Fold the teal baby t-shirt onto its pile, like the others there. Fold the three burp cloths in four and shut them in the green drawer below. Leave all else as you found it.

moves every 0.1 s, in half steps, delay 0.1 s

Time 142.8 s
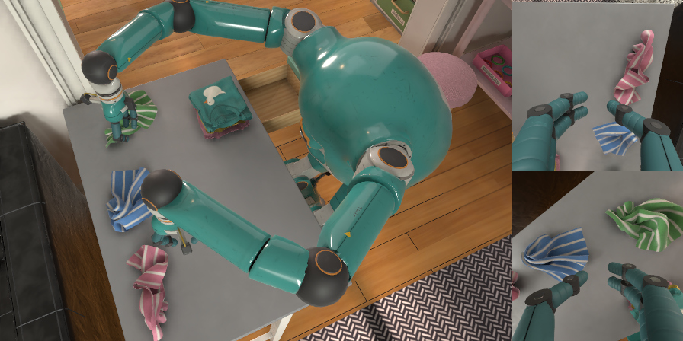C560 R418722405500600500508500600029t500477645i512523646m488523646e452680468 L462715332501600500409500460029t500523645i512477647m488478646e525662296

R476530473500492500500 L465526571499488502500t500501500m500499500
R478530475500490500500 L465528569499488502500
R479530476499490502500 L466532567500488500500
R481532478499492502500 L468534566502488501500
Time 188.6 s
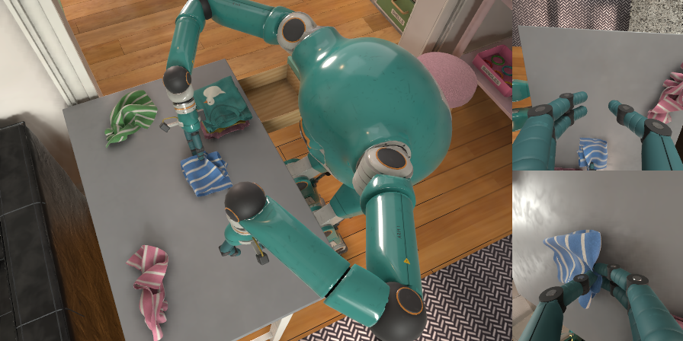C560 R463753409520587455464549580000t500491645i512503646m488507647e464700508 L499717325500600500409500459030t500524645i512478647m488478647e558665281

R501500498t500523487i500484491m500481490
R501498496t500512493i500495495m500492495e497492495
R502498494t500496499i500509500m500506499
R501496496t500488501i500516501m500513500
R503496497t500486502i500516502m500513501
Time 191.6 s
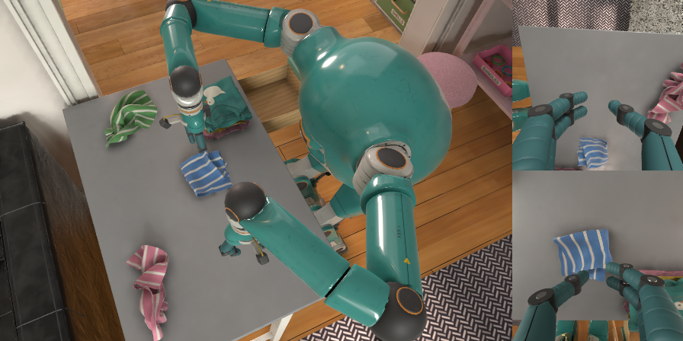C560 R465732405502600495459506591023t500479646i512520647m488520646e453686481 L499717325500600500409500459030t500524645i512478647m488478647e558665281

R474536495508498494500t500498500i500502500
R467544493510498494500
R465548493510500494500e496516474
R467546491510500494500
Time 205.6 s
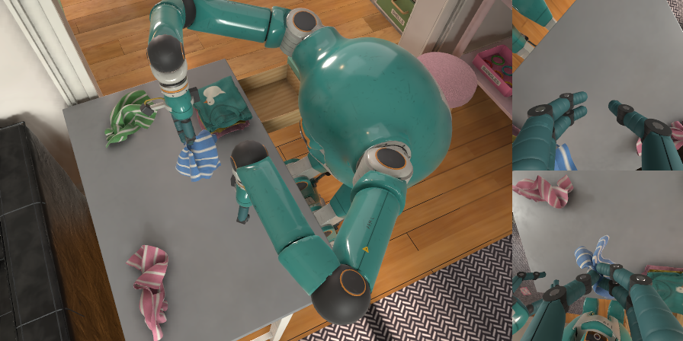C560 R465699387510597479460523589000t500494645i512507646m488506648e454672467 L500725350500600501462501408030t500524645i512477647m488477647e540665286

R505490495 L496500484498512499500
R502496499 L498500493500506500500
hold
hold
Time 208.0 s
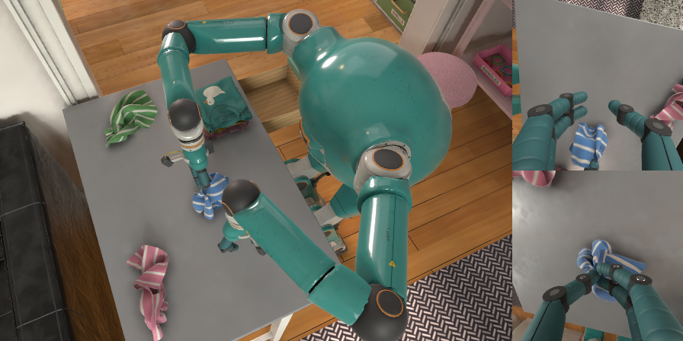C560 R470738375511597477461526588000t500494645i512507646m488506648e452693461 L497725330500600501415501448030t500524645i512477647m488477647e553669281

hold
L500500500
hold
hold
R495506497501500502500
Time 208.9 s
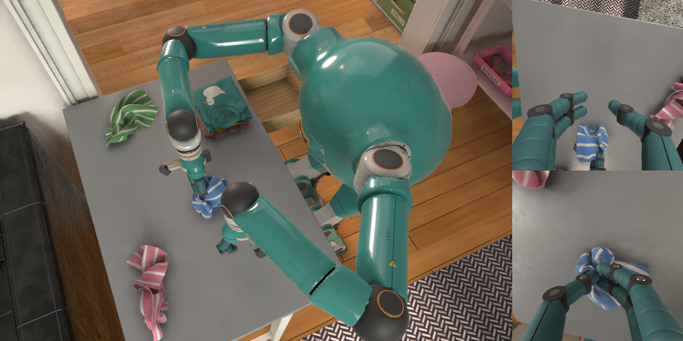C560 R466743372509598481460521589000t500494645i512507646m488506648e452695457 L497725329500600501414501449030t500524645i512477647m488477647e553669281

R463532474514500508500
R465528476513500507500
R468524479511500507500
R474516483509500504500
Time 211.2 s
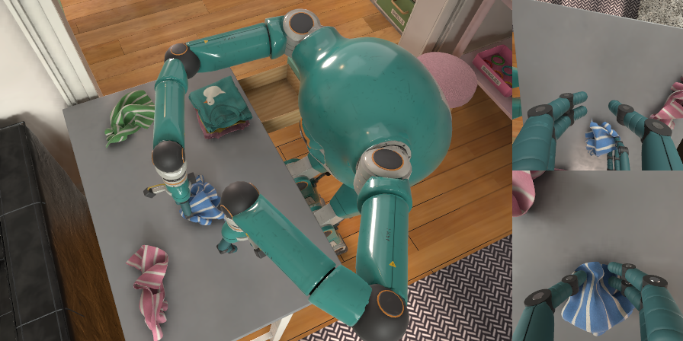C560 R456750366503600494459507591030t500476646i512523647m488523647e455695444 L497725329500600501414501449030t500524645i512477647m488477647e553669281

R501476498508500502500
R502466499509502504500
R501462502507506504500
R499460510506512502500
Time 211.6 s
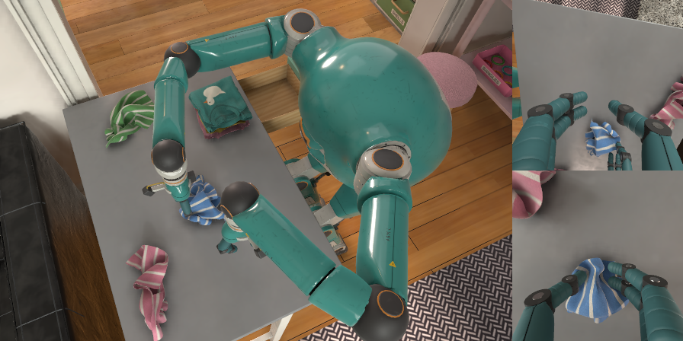C560 R457743366501600499462501592030t500476646i512523647m488523647e456690441 L497725329500600501414501449030t500524645i512477647m488477647e553669281

R500462523502518501500
R502464540500520500500
R502466556500520500500
R502466565500520500500
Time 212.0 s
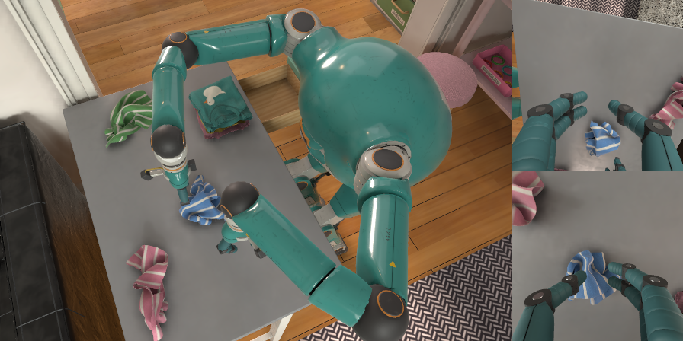C560 R457736374500600500474500597030t500476646i512523647m488523647e454686448 L497725329500600501414501449030t500524645i512477647m488477647e553669281

R503468567501520498500
R503474561502516499500
R500482546502512499500
R501490527500506500500
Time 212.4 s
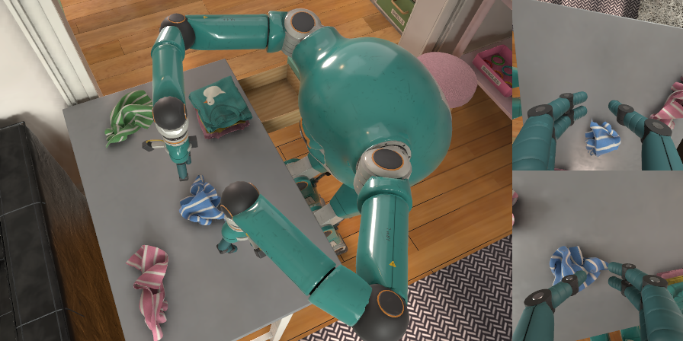C560 R457730386500600500486500599030t500476646i512523647m488523647e452683460 L497725330500600501414501449030t500524645i512477647m488477647e553669281

hold
hold
R500500500
hold
L497500503500504500500t500499500i500501500m500501500
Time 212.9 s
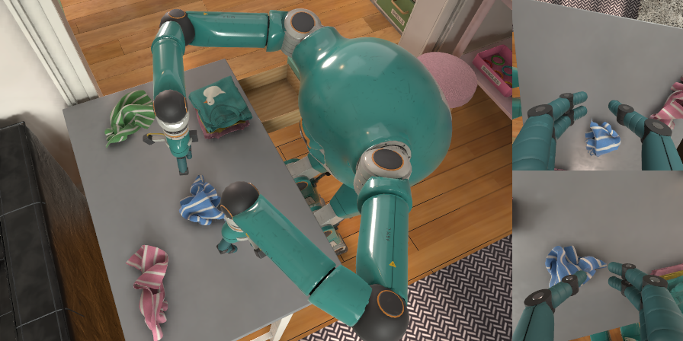C560 R457730388500600500487500599030t500476646i512523647m488523647e452683461 L497725329500600501414501449030t500524645i512477647m488477647e553669281

L495502511500510500500t500496499i500504499m500504499
L488506522500518500500t500499500i500501500m500501500
L483512533500526500500t500500501
L479516540500532500500t500501501
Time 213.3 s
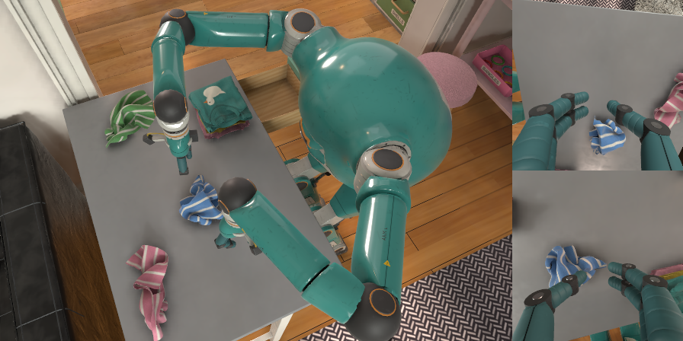C560 R457730388500600500487500599030t500476646i512523647m488523647e452683461 L495726334501600501408501460026t500523645i512479646m488479646e547669282

L476520543500536500500i500499500m500499500
L476524543499538502500e452504518
L477528541499540502500
L477528541502540501500
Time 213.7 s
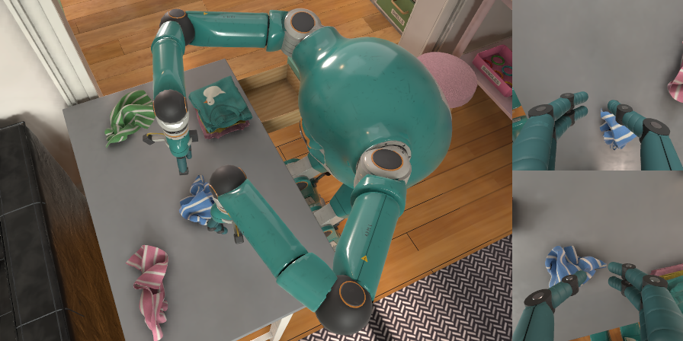C560 R457729388500600500487500599030t500476646i512523647m488523647e452683461 L489731343500600500401500487028t500523645i512478646m488478646e537671286

L479532540502538501500
L479534540500538500500
L480538538500540500500
L481540534500536500500
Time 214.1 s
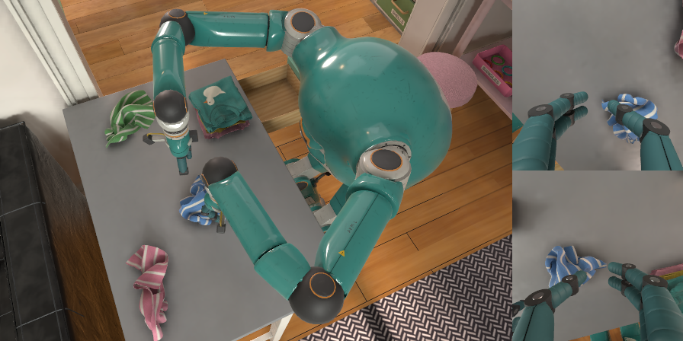C560 R457730388500600500487500599030t500476646i512523647m488523647e452683461 L485738351501600500401501516028t500523645i512478646m488478646e527675291

L484542531500534500500
L487536526500528500500e473514518
L492528516502520501500
L494516509502512501500
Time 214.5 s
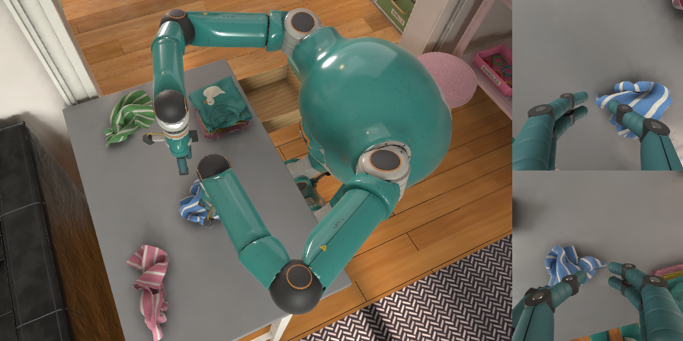C560 R457730388500600500487500599030t500476646i512523647m488523647e452683461 L482746357501600500407501536028t500523645i512478646m488478646e521679295

hold
L499500502
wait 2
L499504502
L499510502
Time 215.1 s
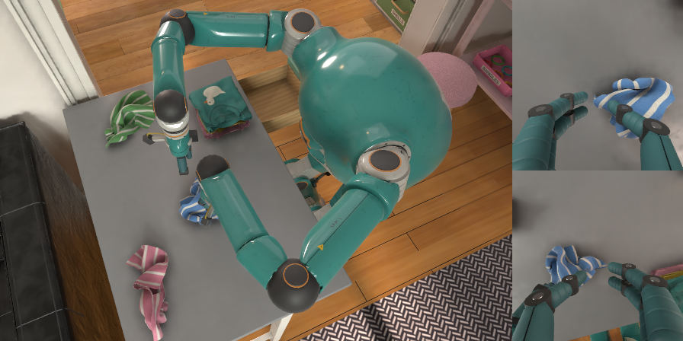C560 R457730388500600500487500599030t500476646i512523647m488523647e452683461 L481747357501600501407501538028t500523645i512478646m488478646e520680295

L499516504
L497520505
L497524503
L498526501
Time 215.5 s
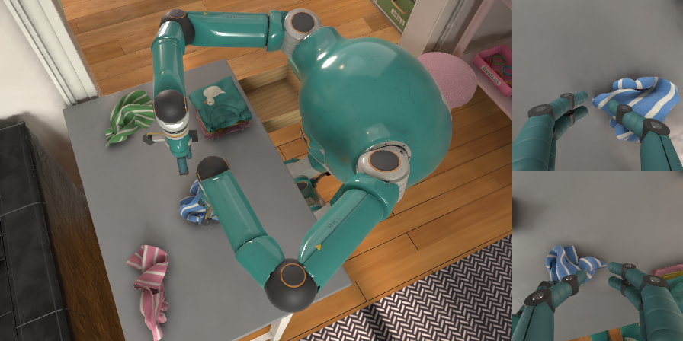C560 R457730388500600500487500599030t500476646i512523647m488523647e452683461 L481751358501600500407501538028t500523645i512478646m488478646e519682296

L499524502
L500522500
L500516500
L500510500
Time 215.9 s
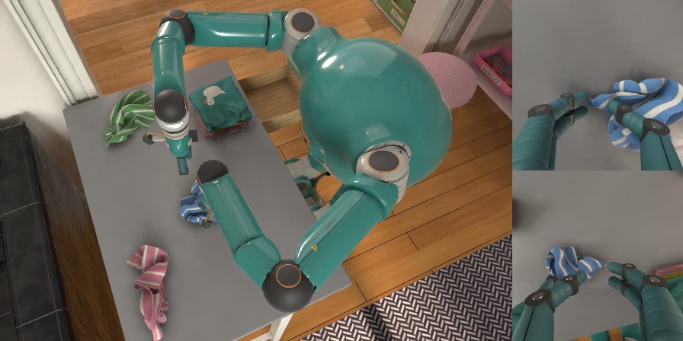C560 R457730388500600500487500599030t500476646i512523647m488523647e452683461 L481755358501600501407501538028t500523645i512478646m488478646e518685296

hold
L502506499
hold
Lt500502501
Lt500497501i500504500m500504500
L500506500t500496500m500505500
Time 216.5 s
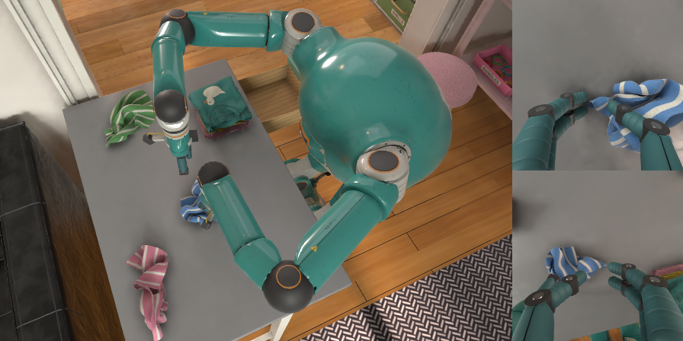C560 R457730388500600500487500599030t500476646i512523647m488523647e452683461 L481756358500600501407500538026t500522645i512479646m488479646e518685296

L498506501t500496500i500504500
L496508501t500495500i500505500m500505500
L496506501m500505500
L496506501t500496501i500505500m500505500
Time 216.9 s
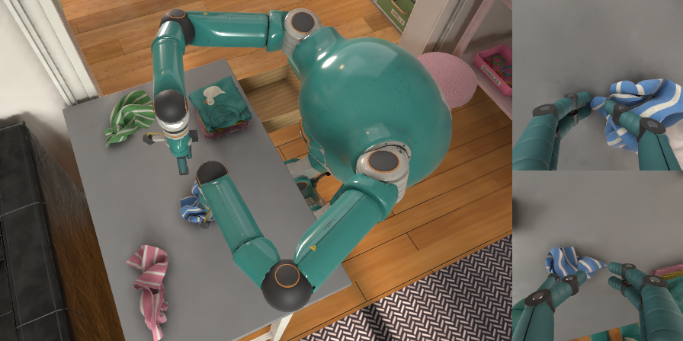C560 R457730388500600500487500599030t500476646i512523647m488523647e452683461 L479756359500600501407500538015t500516645i512484646m488485647e518685296

L496506501t500496501i500505500m500505500
L498506501t500496501i500505500m500505500
L498506501t500496500i500505500m500505500
L496508501t500496500i500505500m500505500
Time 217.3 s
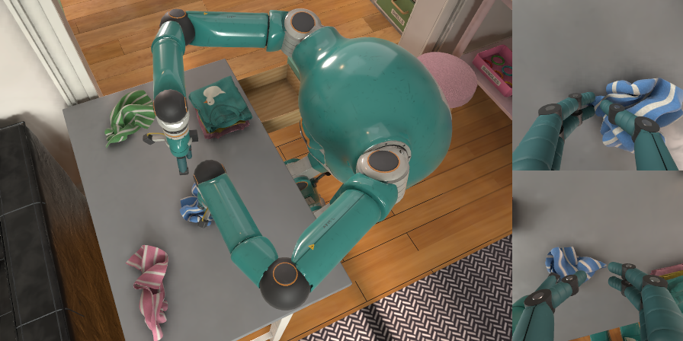C560 R457730388500600500487500599030t500476646i512523647m488523647e452683461 L478756359501600501407500538004t500511645i512490647m488491647e517685297

L496508501t500496500i500505500m500505500
L498506501t500496501i500505500m500505500
L500506500498500499500t500499501i500506500m500506500
L500508500t500502500i500507499m500507499
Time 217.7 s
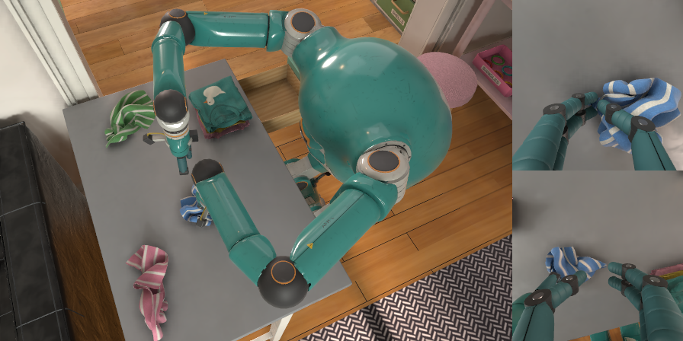C560 R457730388500600500487500599030t500476646i512523647m488523647e452683461 L477755360501600500407500538000t500508646i512492648m488494648e516685298

Lt500499500i500503499m500504499
Lt500488495i500509495m500510495
Lt500479490i500516492m500516492
Lt500473485i500521489m500522488
Li500521489
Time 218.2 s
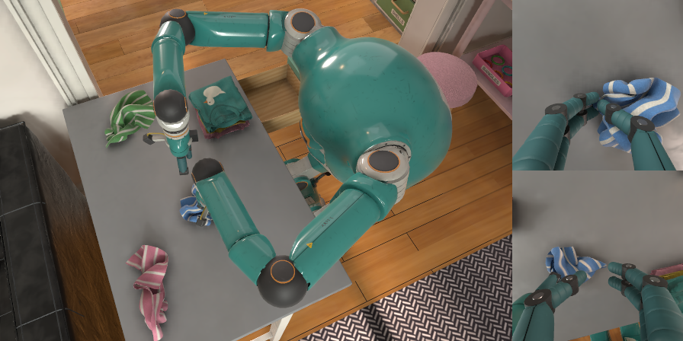C560 R457730388500600500487500599030t500476646i512523647m488523647e452683461 L477755360501600500407501538000t500506645i512496647m488495648e516685298

Lt500475485
hold
L500506500
L499496498
L499480498502498501500
L499456498504496501500
R500500500 L499436496506494502500i500510494e518464488
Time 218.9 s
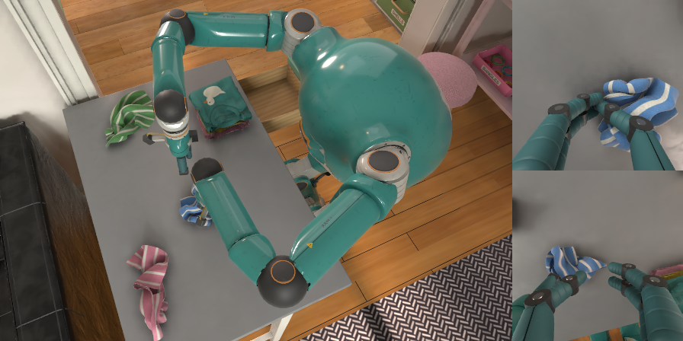C560 R457730388500600500487500599030t500476646i512523647m488523647e452683461 L477753359501600501407500537000t500505644i512504643m488495648e517683297

L499424496506494502500e517458492
L500420494506494502500e521458491
Re501496498 L500418494505494503500
L500420494505494503500
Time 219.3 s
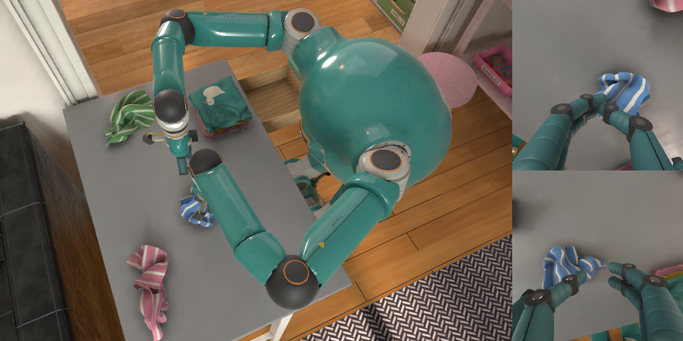C560 R457730388500600500487500599030t500476646i512523647m488523647e452683461 L477736358499600505406497533000t500505644i512504643m488495648e521674295

L502418494508494502500
L502420494510492503500
L502420492515490504500
L504420491520488503500
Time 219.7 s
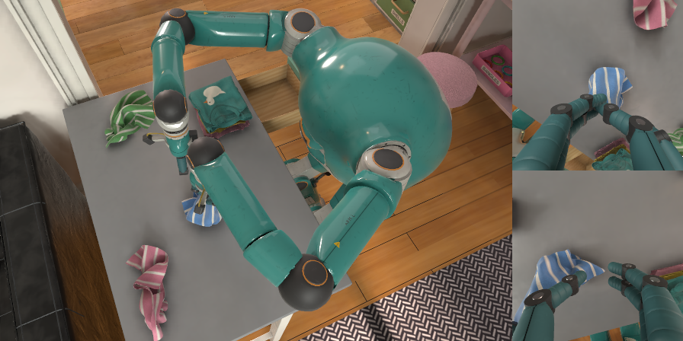C560 R457730388500600500487500599030t500476646i512523647m488523647e452683461 L477719357495599511404492527000t500505644i512504643m488495648e527669293

L505420489520488503500
L504420491519488505500e537478485
L504420491521488506500e539478485
L507422489522488504500e537482487
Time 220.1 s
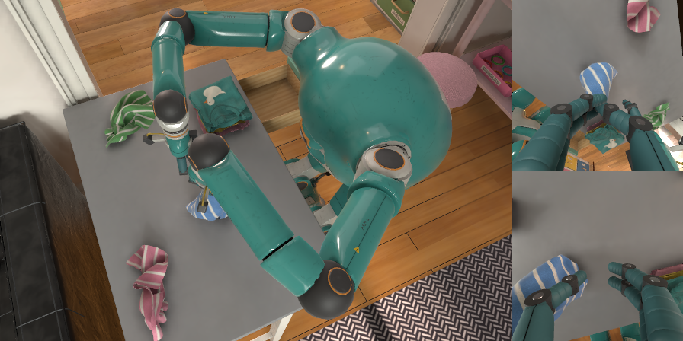C560 R457730388500600500487500599030t500476646i512523647m488523647e452683461 L479699355489596527402484515000t500504644i512504643m488495648e535664289

L507420487522488504500
L507422487519488505500
L507428487519488505500
L507436489517490505500
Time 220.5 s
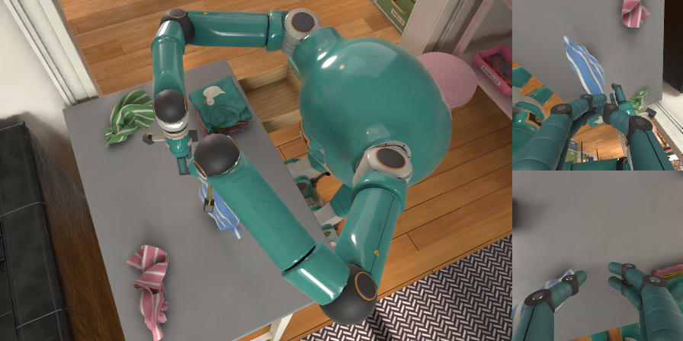C560 R457730388500600500487500599030t500476646i512523647m488523647e452683461 L480684353483591539402480505000t500504644i512504643m488495648e542662287

L504452491514492502500
L503468495508496500500
L502484499504498501500e508492500
hold
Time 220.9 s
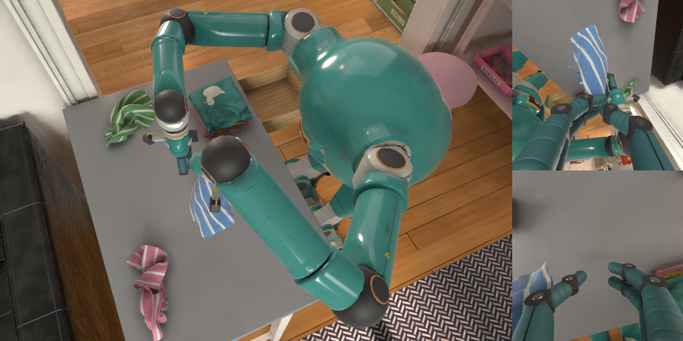C560 R457730388500600500487500599030t500476646i512523647m488523647e452683461 L481675352480587546402478499000t500504644i512504643m488495648e544661286

hold
hold
hold
hold
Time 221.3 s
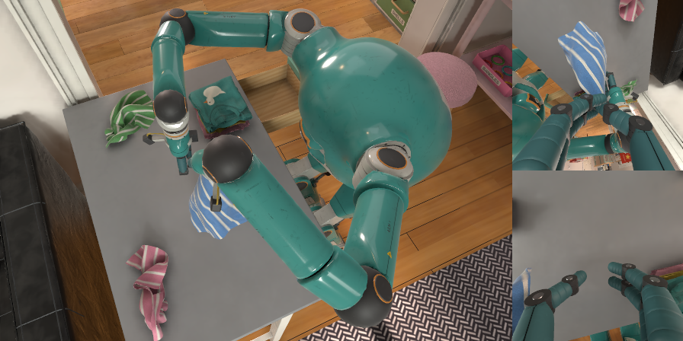C560 R457730388500600500487500599030t500476646i512523647m488523647e452683461 L481675352480587546402478498000t500504644i512504643m488495648e544660286

hold
hold
hold
hold
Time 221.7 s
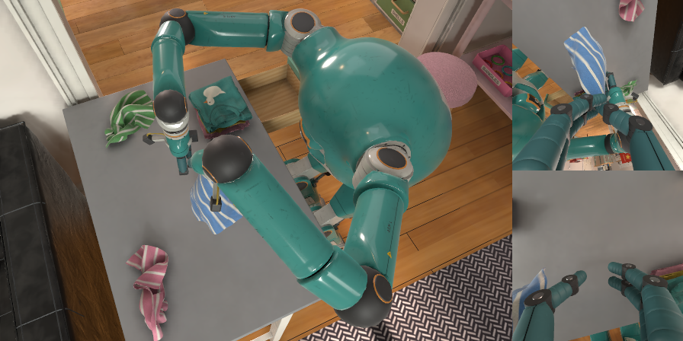C560 R457730388500600500487500599030t500476646i512523647m488523647e452683461 L481675352480587546402478498000t500504644i512504643m488495648e544660286

hold
hold
hold
hold
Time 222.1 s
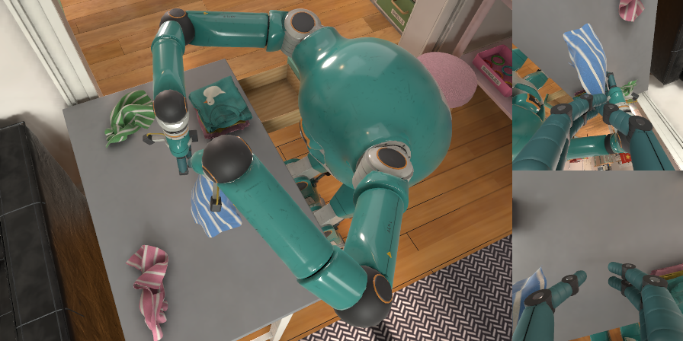C560 R457730388500600500487500599030t500476646i512523647m488523647e452683461 L481675352480587546402478498000t500504644i512504643m488495648e544660286

hold
hold
hold
hold
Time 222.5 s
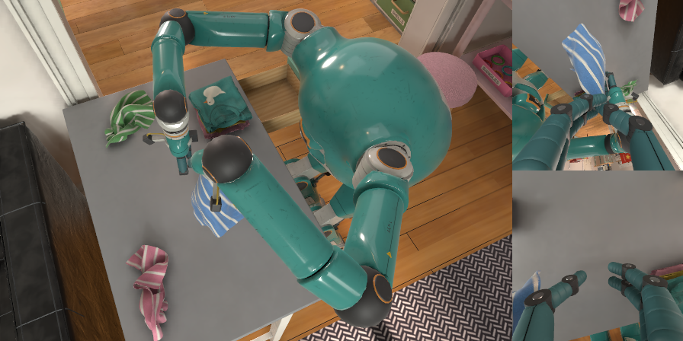C560 R457730388500600500487500599030t500476646i512523647m488523647e452683461 L481675352480587546402478498000t500504644i512504643m488495648e544660286

hold
hold
hold
hold
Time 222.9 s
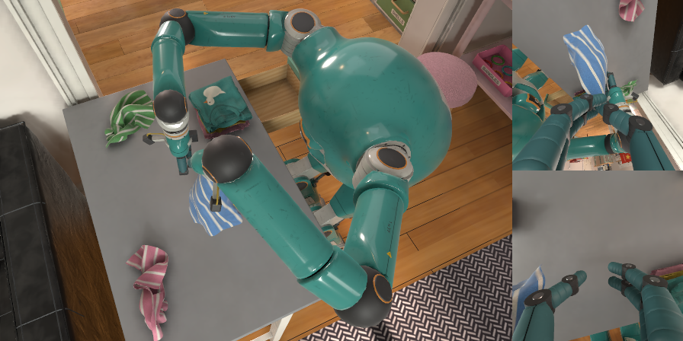C560 R457730388500600500487500599030t500476646i512523647m488523647e452683461 L481675352480587546402478498000t500504644i512504643m488495648e544660286

hold
hold
hold
hold
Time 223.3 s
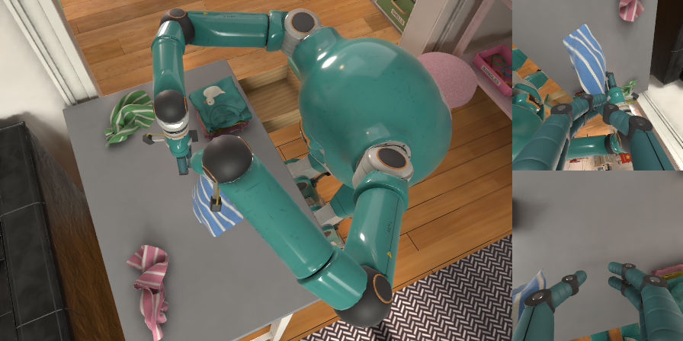C560 R457730388500600500487500599030t500476646i512523647m488523647e452683461 L481675352480587546402478498000t500504644i512504643m488495648e544660286

hold
hold
hold
hold
